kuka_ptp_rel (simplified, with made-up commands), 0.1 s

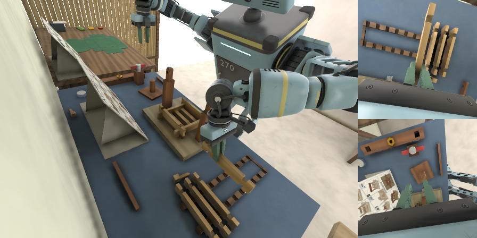R joints 153 74 -105 113 -74 103 -50, 420 -396 297, 1 0 -100, -100 1 -1, 28. L joints 137 42 -118 102 90 -88 147, 517 297 149, 0 31 -95, 100 1 0, 11. Torso joints 392. Base. Camera 849 453 567, -51 -57 -65, -80 59 11

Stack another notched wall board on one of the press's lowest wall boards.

R: PTP_REL {A1 0.02, A2 0.00, A3 0.01, A4 -0.05, A5 0.01, A6 0.02, A7 -0.05}
L: PTP_REL {A1 1.95, A2 -1.07, A3 1.18, A4 0.47, A5 2.30, A6 -1.92, A7 0.93}
L: GRIP(0.4)
